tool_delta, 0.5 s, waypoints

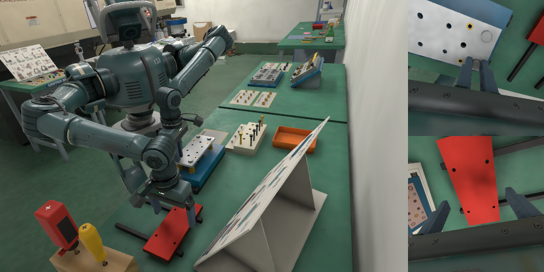R -124 500 422, 0 100 1, -90 0 44, 100. L -128 460 639, -1 100 0, -36 0 -93, 15. Base. Camera 565, -4 52 85, 100 9 0

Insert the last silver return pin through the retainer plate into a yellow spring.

R500500500 L500500499500500500515 B500500500
